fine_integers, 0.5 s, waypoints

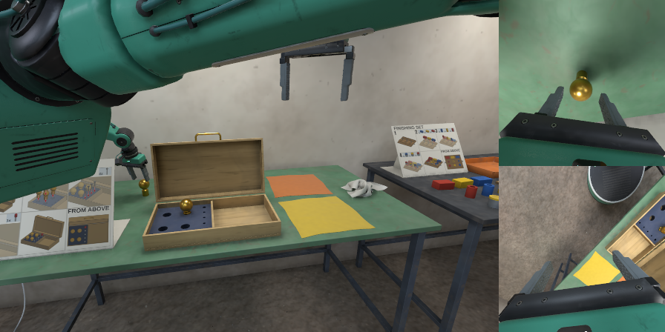R 406 -434 477, 0 0 -100, 0 100 0, 110. L 579 414 98, 26 5 -96, -18 98 1, 66. Base. Camera -116 -583 494, 82 48 -30, 50 -87 -2
40627,-43377,47733,2,-31398,-21,11000,57927,41437,9825,-2641,28596,443,6600,0,0,0

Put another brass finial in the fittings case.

40609,-43368,47740,1,-31403,-18,11000,59115,41475,6336,-2642,28607,446,6600,1,0,3
